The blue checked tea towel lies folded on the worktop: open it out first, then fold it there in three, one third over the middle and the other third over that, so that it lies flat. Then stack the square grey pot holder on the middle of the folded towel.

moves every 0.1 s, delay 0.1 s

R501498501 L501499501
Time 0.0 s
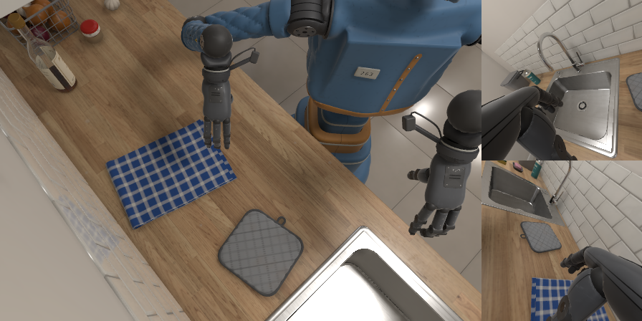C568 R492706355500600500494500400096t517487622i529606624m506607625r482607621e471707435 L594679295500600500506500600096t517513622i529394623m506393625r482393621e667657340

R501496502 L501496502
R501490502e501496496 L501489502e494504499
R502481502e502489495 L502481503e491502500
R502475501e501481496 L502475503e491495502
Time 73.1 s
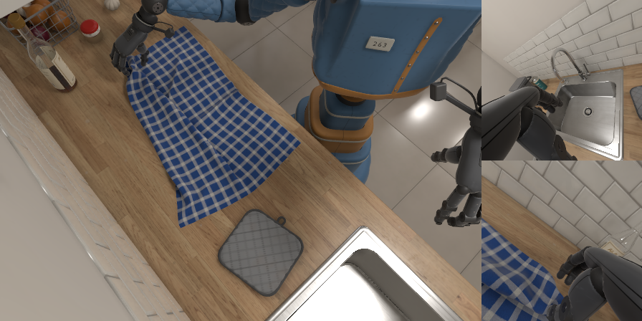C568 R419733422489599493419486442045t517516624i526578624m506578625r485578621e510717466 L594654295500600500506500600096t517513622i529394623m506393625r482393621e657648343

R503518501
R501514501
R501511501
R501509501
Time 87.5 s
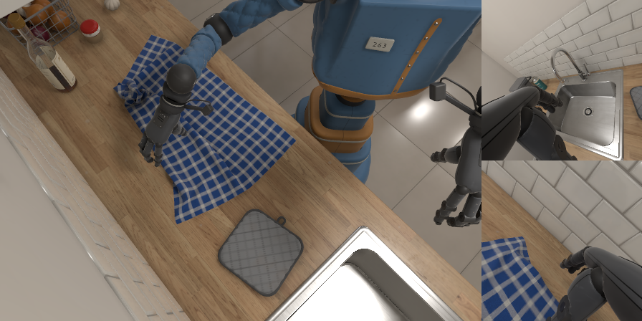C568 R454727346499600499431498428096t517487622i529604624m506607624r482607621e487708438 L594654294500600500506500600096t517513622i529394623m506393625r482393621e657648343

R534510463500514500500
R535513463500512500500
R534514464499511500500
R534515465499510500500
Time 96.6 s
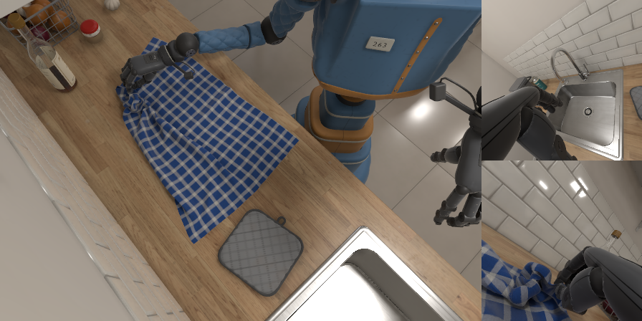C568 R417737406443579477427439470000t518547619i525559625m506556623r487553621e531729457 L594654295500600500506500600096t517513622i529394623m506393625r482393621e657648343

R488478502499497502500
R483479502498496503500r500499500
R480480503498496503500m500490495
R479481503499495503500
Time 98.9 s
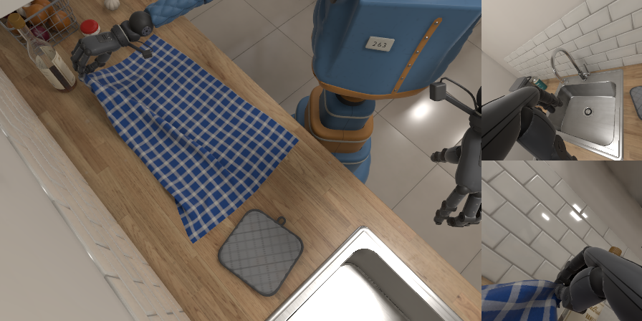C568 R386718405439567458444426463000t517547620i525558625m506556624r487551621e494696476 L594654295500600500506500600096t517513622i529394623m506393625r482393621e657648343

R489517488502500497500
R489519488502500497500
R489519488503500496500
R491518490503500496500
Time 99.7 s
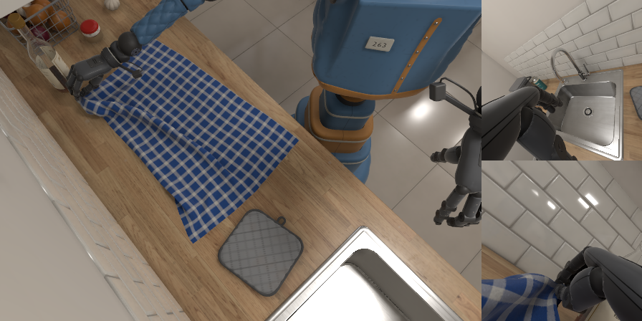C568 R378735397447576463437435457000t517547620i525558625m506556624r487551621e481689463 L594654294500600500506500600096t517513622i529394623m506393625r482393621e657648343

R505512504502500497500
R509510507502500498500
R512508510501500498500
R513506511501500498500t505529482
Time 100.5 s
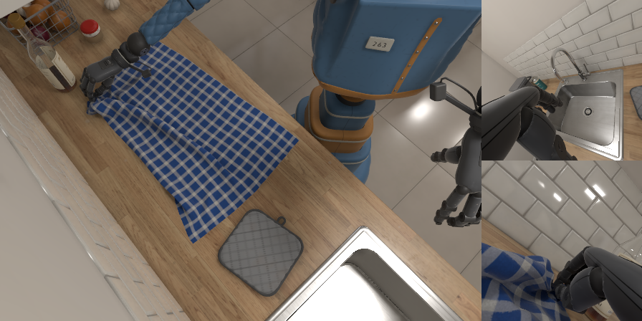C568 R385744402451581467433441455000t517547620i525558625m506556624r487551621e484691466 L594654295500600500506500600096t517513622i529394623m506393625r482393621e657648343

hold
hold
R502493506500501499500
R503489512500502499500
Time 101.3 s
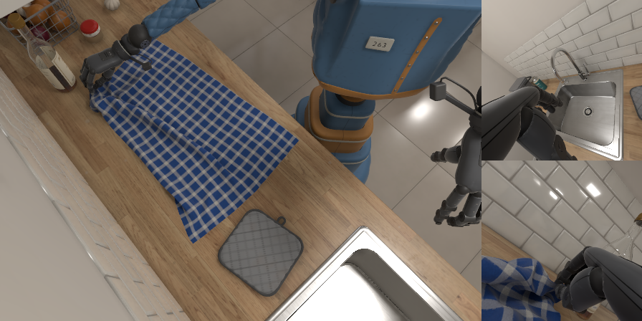C568 R385739408450581469431441457000t517547620i525559625m506556624r487551621e489695471 L594654295500600500506500600096t517513622i529394623m506393625r482393621e657648343

R503483514498502504500
R503482513497502505500
R502482513496502505500
R502482513496502505500
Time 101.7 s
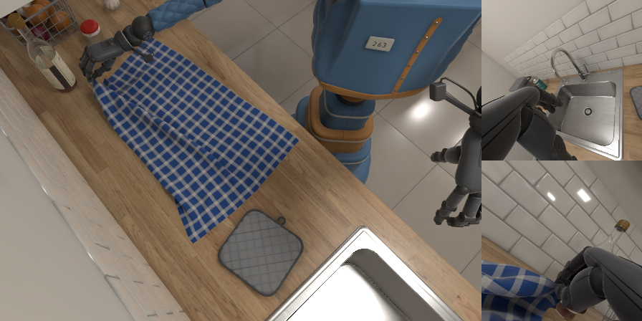C568 R386732414444576468434436462000t517547620i525559625m506556624r487551621e495698474 L594654295500600500506500600096t517513622i529394623m506393625r482393621e657648343

R503483512497502505500
R503485510498502505500
R502490507
hold
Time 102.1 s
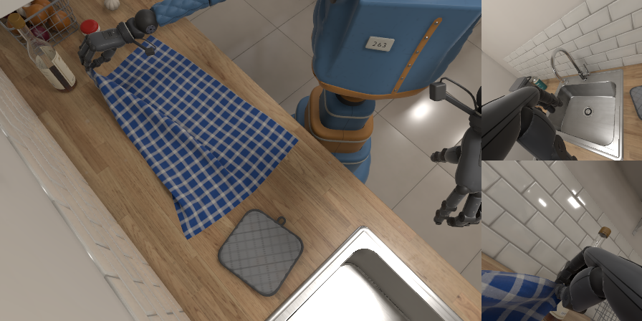C568 R386726418438571467437430466000t517547620i525559625m506556624r487551621e499700477 L594654295500600500506500600096t517513622i529394623m506393625r482393621e657648343

hold
hold
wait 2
R498491494
R495483488
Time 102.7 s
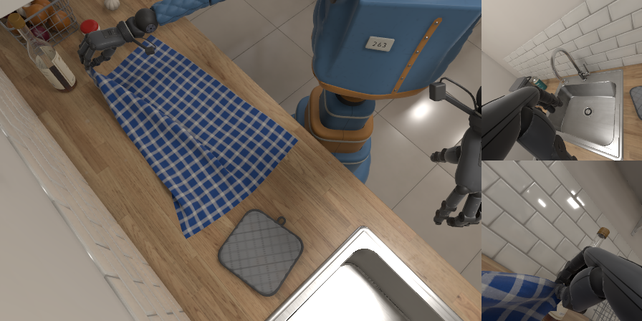C568 R386726418438571467437430466000t517547620i525559625m506556624r487551621e499700477 L594654295500600500506500600096t517513622i529394623m506393625r482393621e657648343

R494478485
R494480485e493509482
R491490486
R490503490
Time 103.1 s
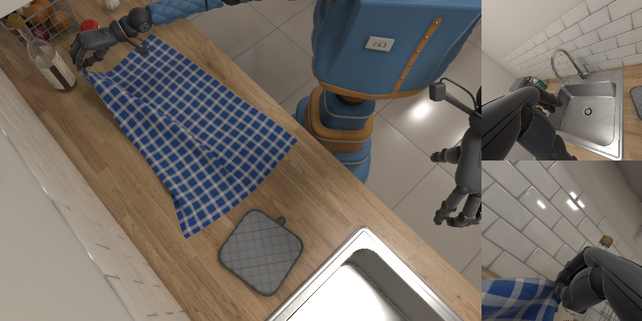C568 R383718412438571467437430466000t517547620i525559625m506556624r487551621e497703471 L594654294500600500506500600096t517513622i529394623m506393625r482393621e657648343

R494513499
R501517508500500499500
R509515516501500498500
R515511520501500497500
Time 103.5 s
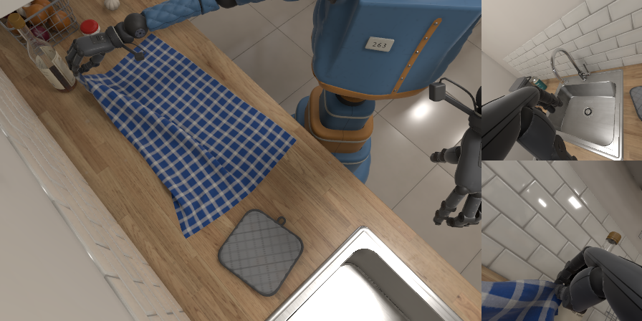C568 R380723411439572467437430466000t517547620i525559625m506556624r487551621e494701470 L594654294500600500506500600096t517513622i529394623m506393625r482393621e657648343

R517510521501500497500
R516512519502500496500
R516514518502500496500
R516515516502500496500
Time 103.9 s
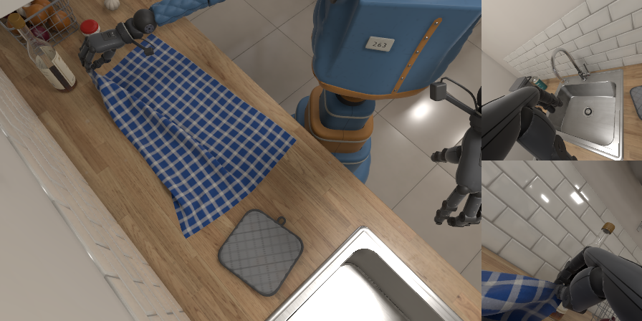C568 R387729419442575469434434464000t517547620i525559625m506556624r487551621e499700477 L594653295500600500506500600096t517513622i529394623m506393625r482393621e657648343

R515517516502500496500
R514517515502500496500
R511516513502500496500
R509513510502500497500
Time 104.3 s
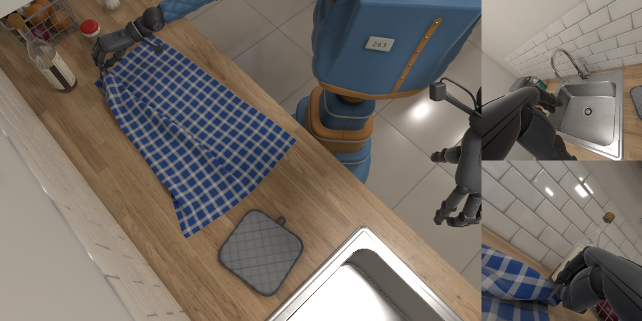C568 R393737426447580471430440462000t517547620i525559625m506556624r487551621e503698482 L594654295500600500506500600096t517513622i529394623m506393625r482393621e657648343

R505506507501500498500
R503501503
hold
hold
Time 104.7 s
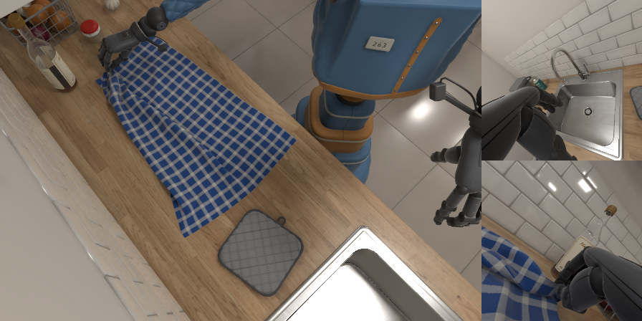C568 R395741428450582473428443461000t517547620i525559625m506556624r487551621e503696484 L594654295500600500506500600096t517513622i529394623m506393625r482393621e657648343

hold
hold
R498490496499501502500
R495482490499501503500
R493477487498502504500
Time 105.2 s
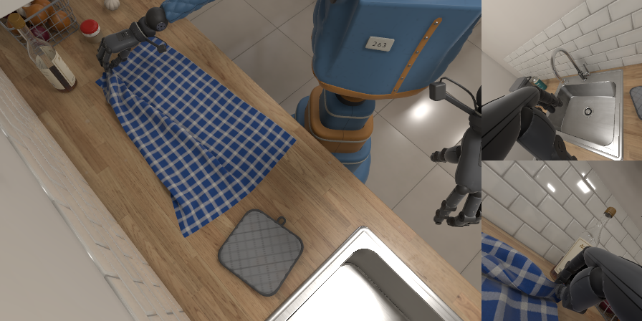C568 R394739427448581472428441462000t517547620i525559625m506556624r487551621e504698483 L594653295500600500506500600096t517513622i529394623m506393625r482393621e657648343

R491476485498502505500
R488480481498503505500
R485486478498503504500
R484493476498504503500
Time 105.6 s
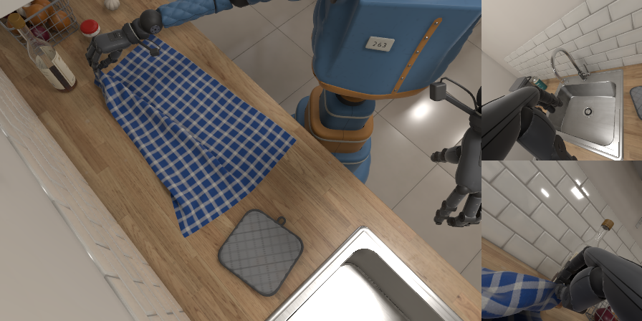C568 R389730419442577472431436466000t517547620i525559625m506556624r487551621e504707475 L594654295500600500506500600096t517513622i529394623m506393625r482393621e657648343

R483498475499504503500
R482500474499504504500
R482501474499503504500
R482503476499503503500
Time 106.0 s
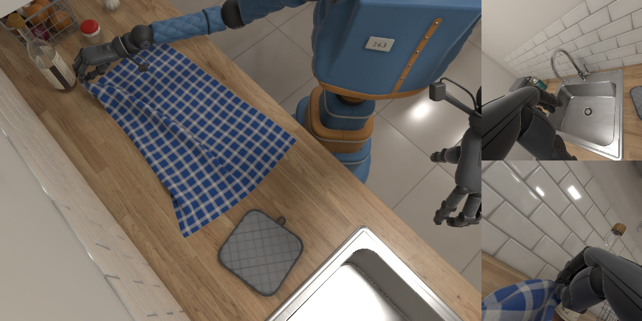C568 R381730408437573474433432472000t517547620i525559625m506556624r487551621e499713459 L594654294500600500506500600096t517513622i529394623m506393625r482393621e657648343

R484504478499504502500
R489509486499503502500
R494514494
R498516503
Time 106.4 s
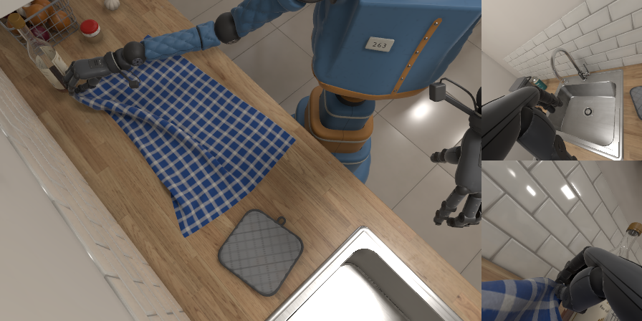C568 R374734399434571476433430475000t517547620i525559625m506555624r487551621e494714445 L594654294500600500506500600096t517513622i529394623m506393625r482393621e657648343

R502514507
R506511511
R507508512
R507506513
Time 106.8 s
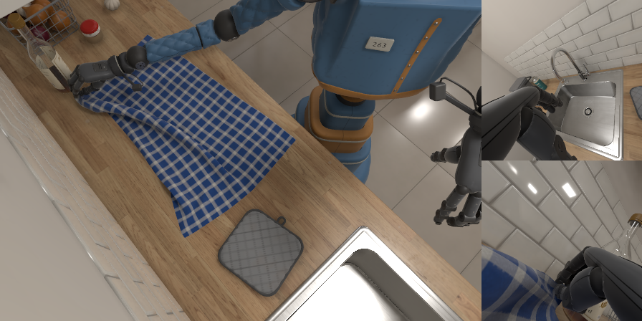C568 R375741402434571476434430475000t517547620i525559625m506555624r487551621e494713447 L594654295500600500506500600096t517513622i529394623m506393625r482393621e657648343

R507505512
R505502507
R502500503
hold
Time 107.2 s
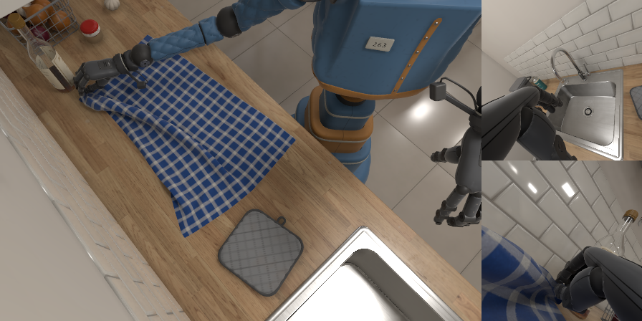C568 R377743406434571476434429475000t517547620i525559625m506555624r487551621e496714450 L594654295500600500506500600096t517513622i529394623m506393625r482393621e657648343

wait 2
R503498502t505527484i498475489
R505498502t502516492i499483493m500494497r500503500
R507498503t500493501i500499498m500504500r499511500
R507496502t499477503i501511499m500514500r499515500
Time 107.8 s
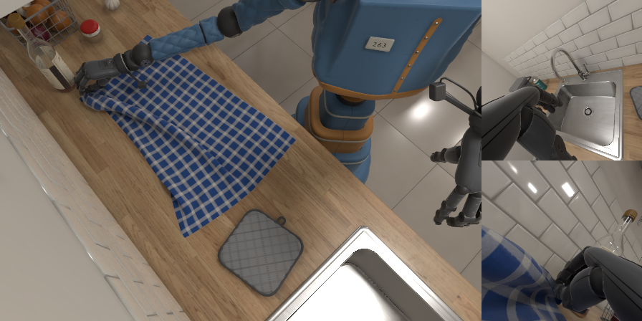C568 R378743406434571476434430475000t517547620i525559625m506555624r487552621e496714451 L594654295500600500506500600096t517513622i529394623m506393625r482393621e657648343

R506489502t500474503i501512499m500516500r499511500
R506479502t500489503i500503501m500503501r500502500
R505472501501500497500t500496501i500501501m500501501r500503500
R505470499502500492500t500503500i500499500m500499500r500501500
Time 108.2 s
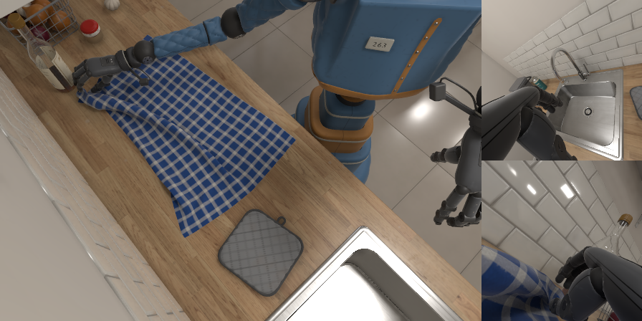C568 R380739407434571476434429475027t517525623i525568625m506569624r486565621e499716452 L594654294500600500506500600096t517513622i529394623m506393625r482393621e657648343

R504470498503500490500i500498500m500498500r500501500
R503475498504500491500t500502500
R502486499502500495500m500498500e494497494
R501494500501500498500
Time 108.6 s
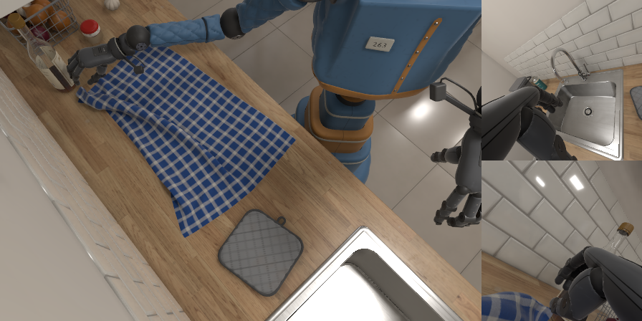C568 R382728406444580479425440472021t517528623i525565625m506566625r486566621e498715451 L594654294500600500506500600096t517513622i529394623m506393625r482393621e657648343

hold
hold
R508500510501499497500t500499500i500502500m500501500r500501500
R516502520502499494500t500498500i500503500m500503500r500502500
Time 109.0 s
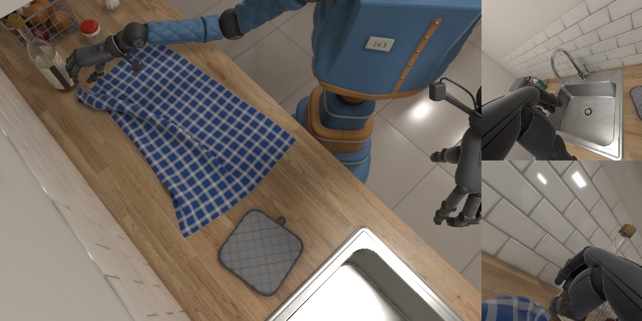C568 R382727406445581480424442472020t517528624i525565625m506565625r486566621e497715450 L594654295500600500506500600096t517513622i529394623m506393625r482393621e657648343

R523504530504498491500t500497500i500503500m500503500r500503500
R528506536506497488500r500502500
R531507540506496486500t500496500i500503500m500503500r500503500
R532508541506496486500t500498500i500502500m500502500r500502500
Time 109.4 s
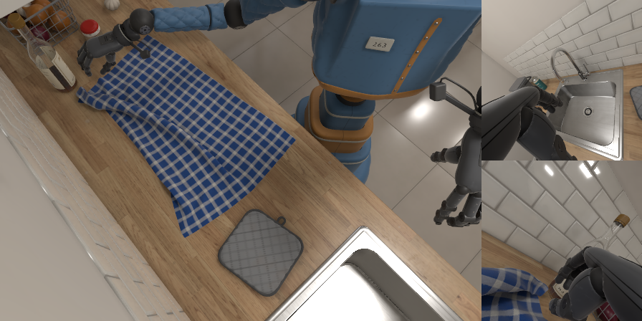C568 R391729418457589484418454466026t517526624i525568625m506568625r486568621e502714462 L594654295500600500506500600096t517513622i529394623m506393625r482393621e657648343

R532508541506497486500t500496500i500505500m500504500r500504500
R532508540506497485500t500499500i500502500m500502500r500502500
R531507540506496485500t500495500i500505500m500505500r500505500
R530508540507496486500t500498500i500501500m500502500r500501500
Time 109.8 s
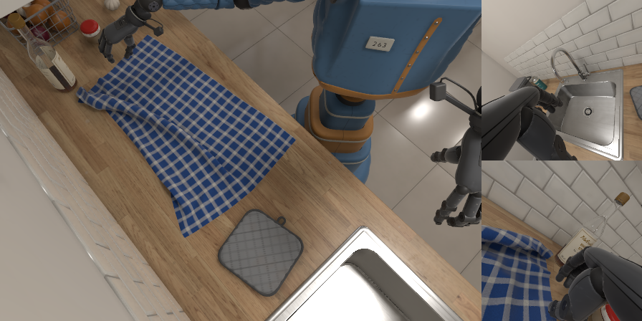C568 R405734435478597490412476459033t517522624i526572625m506572625r485572621e508708476 L594654295500600500506500600096t517513622i529394623m506393625r482393621e657648343

R528510536506497487500t500495500i500504500m500505500r500504500
R523513529504498489500m500503500
R514517518503499494500
R506520507
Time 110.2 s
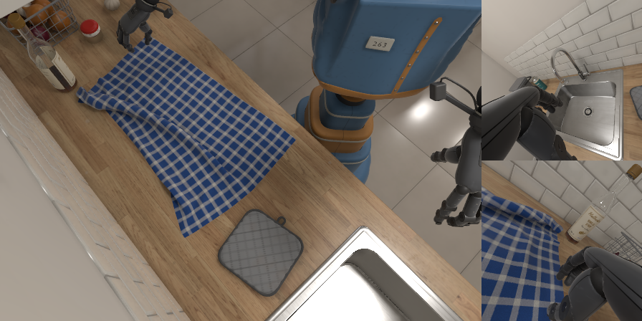C568 R418739451497600498412496453042t517518624i526576625m506576625r485576621e513703485 L594653295500600500506500600096t517513622i529394623m506393625r482393621e657648343

R503517503
R506510504
R513503509
R520503515
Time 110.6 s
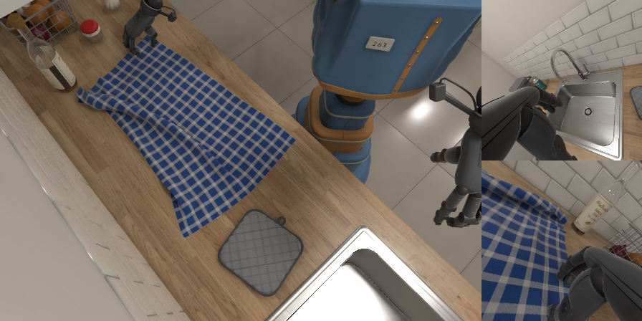C568 R420746453498600500412498453042t517518623i526577625m506577625r485577621e515705485 L594654294500600500506500600096t517513622i529394623m506393625r482393621e657648343

R523503518
R523503518t500496501
R524503518t499495501e524504506
R524502518t499494501
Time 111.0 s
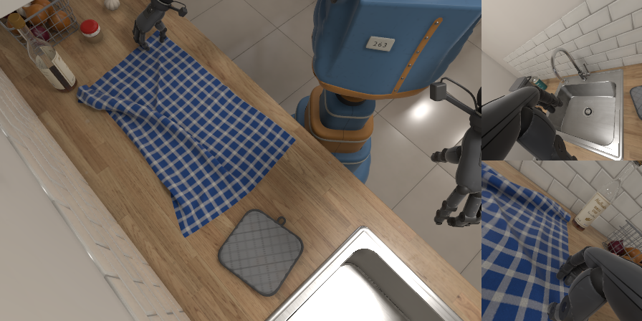C568 R428746459498600500412498453040t517520623i526577625m506577625r485577621e523705489 L594654295500600500506500600096t517513622i529394623m506393625r482393621e657648343

R521498516t499493500
R517491512
R510474503t500496500
R505460493499499500500t500503500i500499500m500498500r500499500
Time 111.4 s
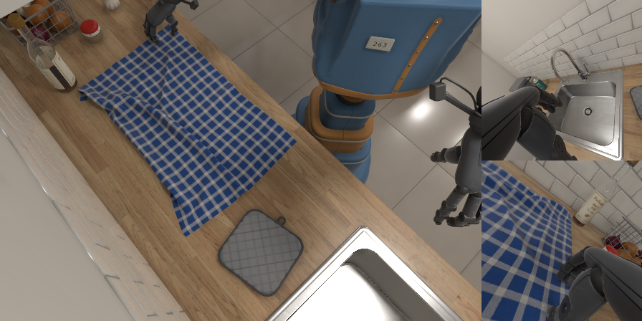C568 R436744465499600500412499453046t516514624i526577625m506577625r485577621e532705492 L594654295500600500506500600096t517513622i529394623m506393625r482393621e657648343

R503464475499496500500t501507499i500496499r501494500
R504476463500495500500t500503500i500499500r500499500
R504488473500496500500t500502500
Ri500501500
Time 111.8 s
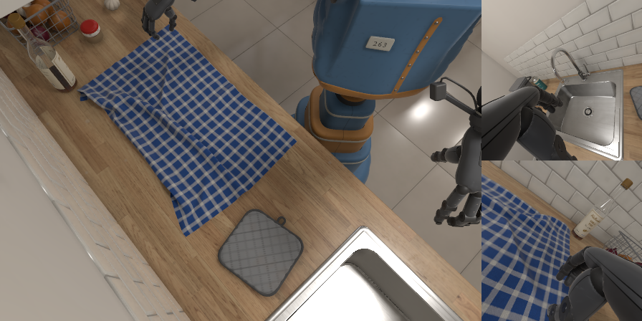C568 R438731455498600499414498449040t517518623i526574625m506575625r485573621e529701494 L594654295500600500506500600096t517513622i529394623m506393625r482393621e657648343

hold
hold
hold
hold
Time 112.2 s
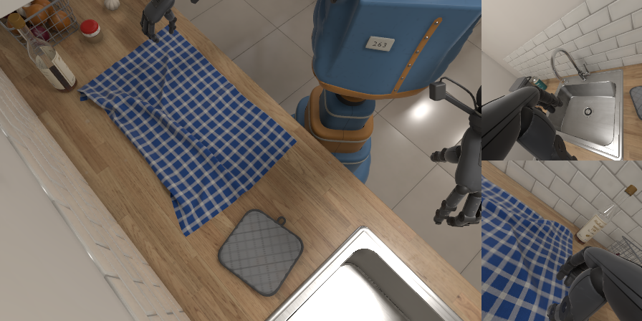C568 R438730453498600499415498448040t517518624i526575625m506575625r485576621e528701494 L594653295500600500506500600096t517513622i529394623m506393625r482393621e657648343

R503494479500497500500t500502500i500499500m500499500r500498500
R505489457500495500500t501508499i500496499m500498499r500497500
R506486447500494500500t500502500i500499500m500499500
R506487448500493500500t501509498i500495499m500497499r500497500
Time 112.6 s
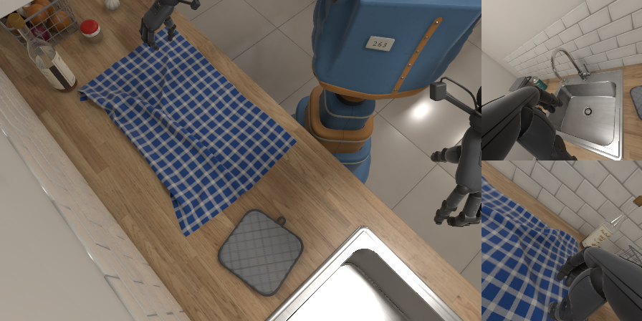C568 R439728441499600499417498444034t517522623i526573624m506574624r485573621e525701493 L594654295500600500506500600096t517513622i529394623m506393625r482393621e657648343

R507488449500493500500t500500501i500499500m500499500
R508490449500493500500t500502500i500499500r500498500e473505482
R509493449499494500500t500511498i500494499m500497500
R510496449499494500500t499500500i500501500m500501500
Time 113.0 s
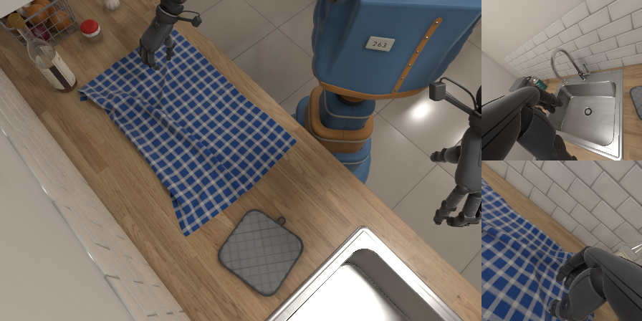C568 R442723418499600499424499435030t517525623i526571624m506572624r485571621e514702487 L594654295500600500506500600096t517513622i529394623m506393625r482393621e657648343

R511498449500494500500t500507499i500496500m500498500
R512501449500494500500t500493501i500502501
R513503449500494500500t500494501
R514504450499495500500
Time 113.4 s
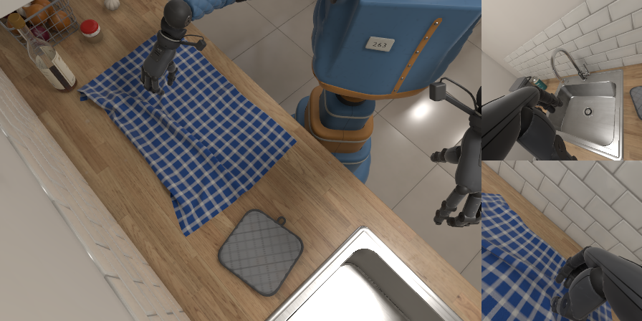C568 R447724395499600499430499429025t517528623i526569624m506570624r485570621e502703477 L594654294500600500506500600096t517513622i529394623m506393625r482393621e657648343

R514504450499495500500
R514503450499494501500
R513503450500494501500
R513504450500495500500
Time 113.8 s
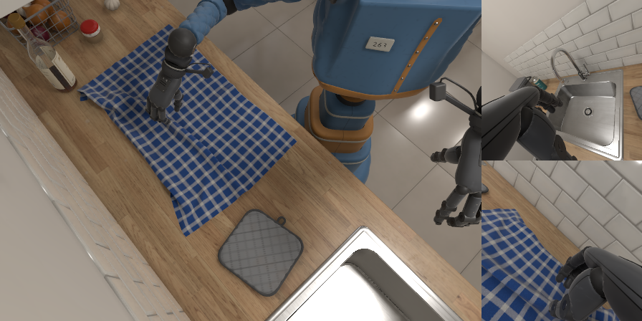C568 R452726372499600499436498423030t517524624i526570625m506570624r485570621e492704464 L594654294500600500506500600096t517513622i529394623m506393625r482393621e657648343

R513504450499495500500e478492464
R514504450499494500500
R514504450499494500500
R514504450499495500500
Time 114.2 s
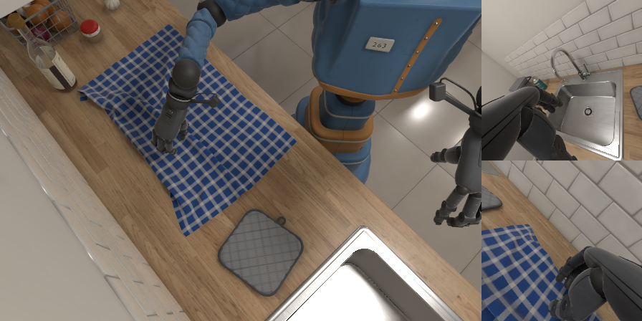C568 R458729350499600500443499418030t517524624i526570625m506570624r485570621e482700448 L594654294500600500506500600096t517513622i529394623m506393625r482393621e657648343

R514504450499495500500
R514503449499494500500
R514503450499494500500
R514504450499495500500
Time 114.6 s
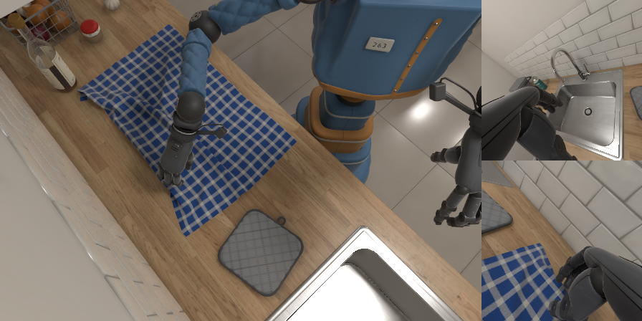C568 R463732328499600500449499414030t517524624i526570625m506570624r485570621e478697429 L594654294500600500506500600096t517513622i529394623m506393625r482393621e657648343

R514504452499495499500
R513503457498495500500
R510501469498496500500
R508500482499497500500
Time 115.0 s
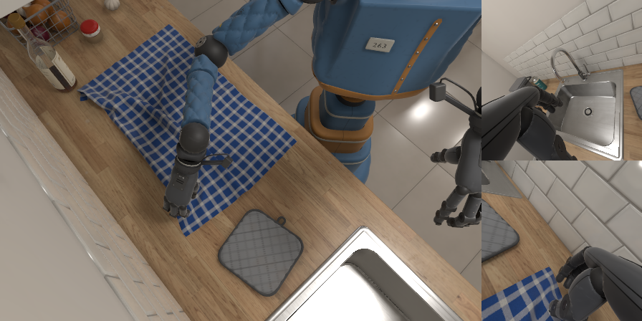C568 R467734308499600499455499411030t517524624i526570625m506570624r485570621e483699409 L594654294500600500506500600096t517513622i529394623m506393625r482393621e657648343

R504499492
hold
hold
hold
R496496510500502500500t500498500i500502500m500502501r500501500
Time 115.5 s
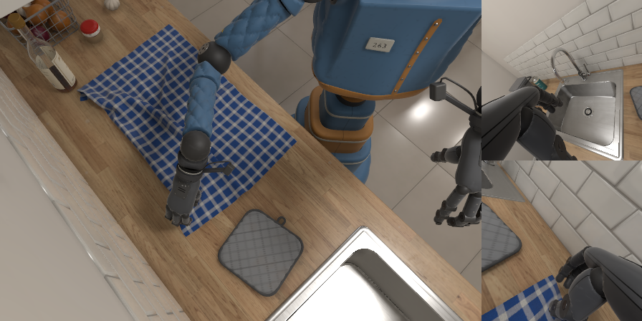C568 R468734304499600499457498410030t517524624i526570625m506570624r485570621e485700404 L594653295500600500506500600096t517513622i529394623m506393625r482393621e657648343

R490494521500504500500t500497500i500503500m500503500r500503500 L500500502r500502500
R483492532500506500500t500496500i500504500m500504500r500504500 L495505508500503500500t500495501i500502501m500501500e502501500
R478491540500507500500i500502500m500502500r500502500 L489513514500507500500t500498501m500502500r500502500e506502499
R475490544500508500500t500495500i500505500m500505500r500505500 L483521521500511500500t500492502i500506502m500505500r500503500e509505499
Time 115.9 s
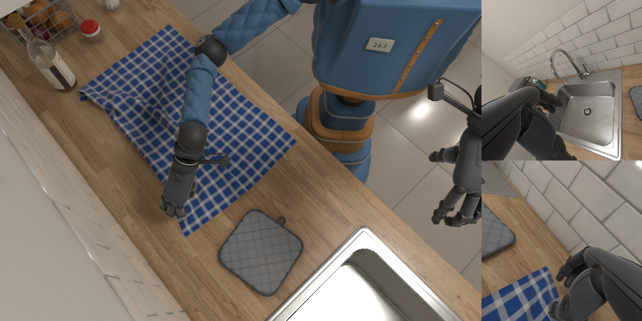C568 R464733312499600499452498412035t517521624i526573625m506573624r485573621e481698412 L592655295500600500508500600096t517511622i529394624m506393625r482395621e657649343

R475490544500508500500t500497500i500502500m500502500r500502500e489491537 L477528527500514501500t500497501i500501501m500503500e509503498
R475489544500508500500t500494500i501506500m500506500r499506500e493494535 L474531529500515501500i500503501m500500501r500504500e508501499
R475490545501508500500t500498500i500502500m500502500r500502500 L474534530501515500500t500493501i500503501m500501500r500505500e501510500
R474489545500508500500t500493500i501506500m500507500r499507500 L473532530500516500500t500498500i500501500m500502500r500502500e494516500
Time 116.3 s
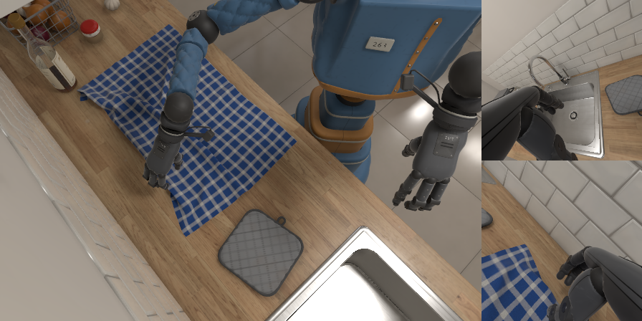C568 R453729331499600498442498419044t517517624i526577625m506577624r485577621e476694429 L583667306500600499527501596092t517506624i529399625m506396625r482398621e661650342

R474491545500509500500t500498500i500502500m500502500r500502500 L473533531500516501500t500497499i500502499m500506499r500505500
R474492544501509500500t500493500i501506500m500506500r499506500 L473533530500516501500t500499499i500501499r500505500
R472490542501508500500t500498500i500502500m500502500r500502500 L473531530500516501500t500497499i500502498m500505500r500505500e492507502
R470495542501508499500t500493500i501506500m500507500r499506500 L473533531500516500500t500496500i500504498m500506500r500505500e492494502
